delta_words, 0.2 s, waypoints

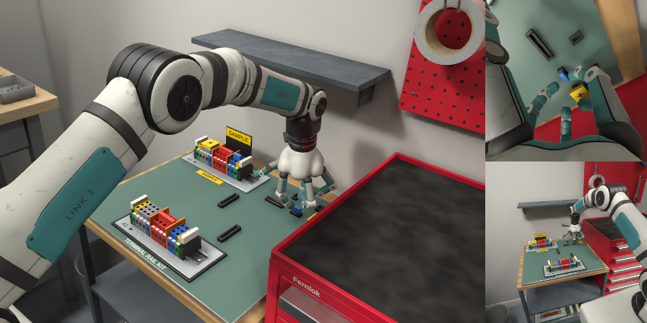R 148 595 845, 5 100 5, 74 0 -67, 103, tips 0 -124 123, 19 -6 147, 16 22 108, -16 22 108, -19 -7 147. Base. Camera 650, 1 50 86, 100 -3 0

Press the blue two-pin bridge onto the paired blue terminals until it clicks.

R down 17 tipaway 0 open 1t500498499i500500500m500500500r500500500l500500500 B500500500
